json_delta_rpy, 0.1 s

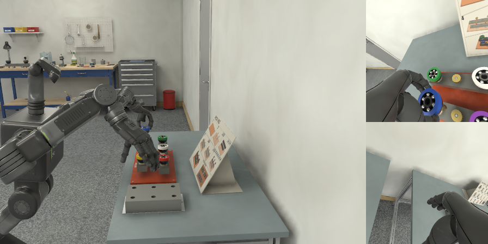R 474 -430 321, 0 0 -100, 88 -47 0, 96, tips 15 -12 123, 21 106 124, 4 106 125, -13 107 122, -28 104 102. L 459 395 192, -1 -1 -100, -74 -67 1, 49, tips 15 -14 124, 24 -77 126, 7 -78 126, -10 -43 56, -22 -42 51. Base. Camera 535 -1391 706, 7 96 -26, 100 -8 -1

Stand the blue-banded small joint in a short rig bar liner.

{"left": {"position": {"x": -2.6, "y": 9.1, "z": -4.4}, "rotation": {"roll": 0.1, "pitch": 0.0, "yaw": 0.9}, "grip": 0.35}}
